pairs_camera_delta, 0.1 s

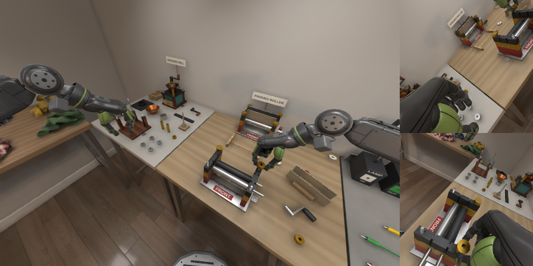R 212 108 474, -13 86 49, -83 -37 42, 10, tips 16 29 125, 15 64 126, 6 44 67, -10 41 60, -22 40 54. L -272 -11 487, 0 74 67, -81 39 -43, 30, tips 15 -24 125, 21 -69 126, 4 -69 126, -13 -69 122, -27 -71 109. Base. Camera 551, 0 -74 -67

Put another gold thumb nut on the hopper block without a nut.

R: position x=+0 y=+4 z=+4 grip=-10 thumb thumb_x=+1 thumb_y=+6 thumb_z=-1 index index_x=+1 index_y=-6 index_z=-1 middle middle_x=+0 middle_y=+0 middle_z=+0 ring ring_x=+0 ring_y=+0 ring_z=+1 little little_x=+1 little_y=+0 little_z=+1 | L: thumb thumb_x=+0 thumb_y=+0 thumb_z=+0 index index_x=+0 index_y=-1 index_z=+0 middle middle_x=+0 middle_y=+0 middle_z=+0 ring ring_x=+0 ring_y=+1 ring_z=+0 little little_x=+0 little_y=+0 little_z=+0 | base forward=+0 left=+0 turn_left=+0.0
